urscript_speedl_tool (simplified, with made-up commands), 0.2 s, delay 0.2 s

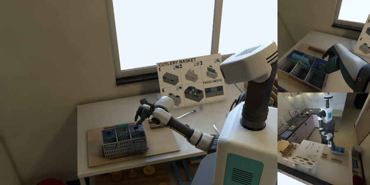R -76 969 1158, -55 83 -10, -22 -2 97, 11, tips 16 28 124, 16 65 126, 7 45 66, -10 41 59, -22 40 54. Base. Camera 1129, -4 56 83, 100 7 0

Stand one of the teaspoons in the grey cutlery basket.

speedl(in_tool([-0.023, -0.003, -0.012, 0.09, -0.04, -0.16]), a=5)
rq_move(226)
set_thumb([0.000, 0.000, 0.000])
set_index([0.000, 0.000, 0.000])
set_middle([-0.005, 0.000, 0.004])
set_ring([0.000, -0.003, 0.008])
set_little([-0.002, -0.003, 0.007])
set_base([0.000, 0.000, 0.00])
